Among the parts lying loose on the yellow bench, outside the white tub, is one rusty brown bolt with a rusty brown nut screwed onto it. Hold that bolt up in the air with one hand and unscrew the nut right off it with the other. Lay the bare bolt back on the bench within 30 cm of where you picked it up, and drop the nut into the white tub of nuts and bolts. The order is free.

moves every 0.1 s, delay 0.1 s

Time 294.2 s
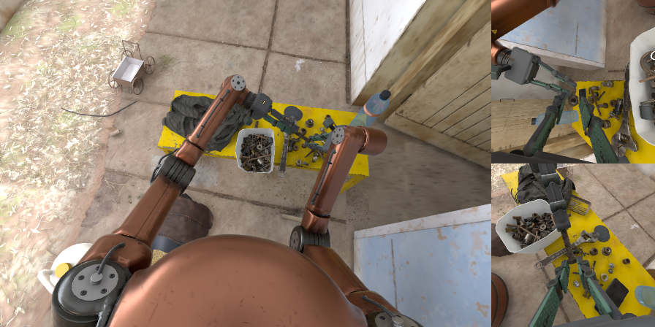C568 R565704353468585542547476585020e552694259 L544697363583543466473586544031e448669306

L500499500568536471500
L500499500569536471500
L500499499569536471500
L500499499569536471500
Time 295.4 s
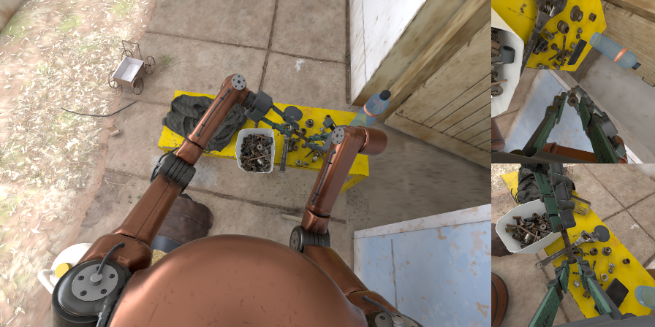C568 R565704353468585542547476585020e552694259 L544697363583543465550415513031e447669306

hold
L500499499
hold
hold
L499499500500500500486
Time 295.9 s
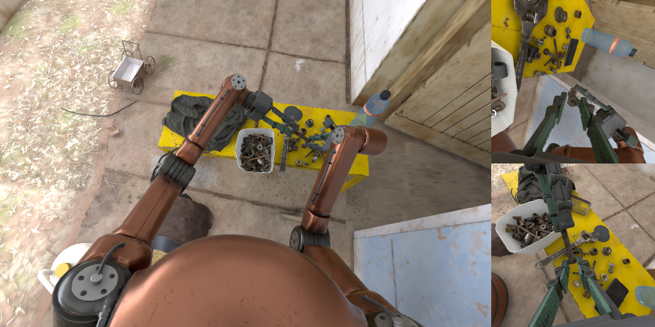C568 R565704353468585542547476585020e552694259 L544697363583543465548412506031e447669306

hold
hold
hold
hold
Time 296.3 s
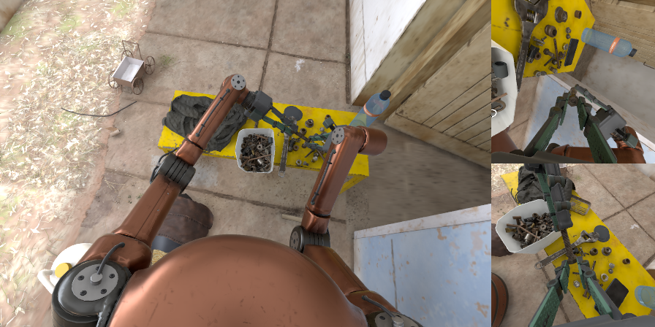C568 R565704353468585542547476585020e552694259 L544697363583543465548412506021e447669306

hold
L500500499497498502500
L500500499480489509500
L500500500460479517500e497499501
L500500500444470524500
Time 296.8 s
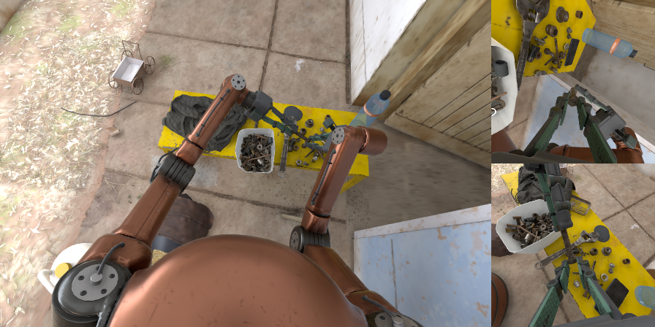C568 R565704353468585542547476585020e552694259 L544697363583543465551415516021e447669306

L500499500436466527500
L500499500433465529500
L500499500432464529500
L500499500431464529500
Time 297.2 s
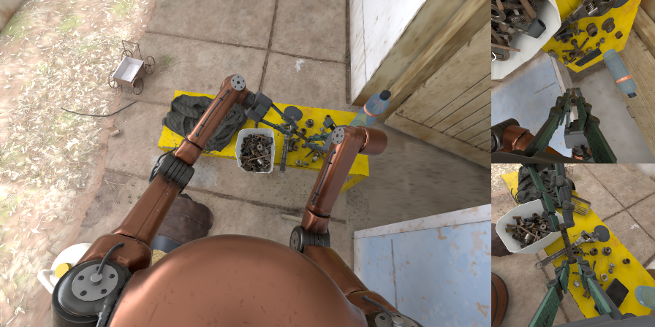C568 R565704353468585542547476585020e552694259 L544697363583543466551462577021e447669306

L500499499431464529500
L500499499431464529500
L500499499431464529500
L500500500431464529500
